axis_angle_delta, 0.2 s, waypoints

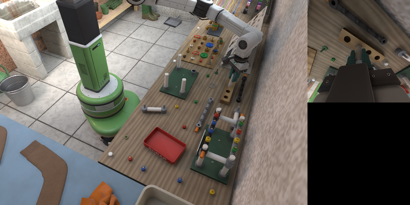R 921 18 87, -1 0 -100, 70 -71 0, 20. Base. Camera 895 -963 837, -29 61 -74, 90 43 1

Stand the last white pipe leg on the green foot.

position: 0.0 0.0 0.1; gripper: 1.4
base: 0.0 0.0 0.0
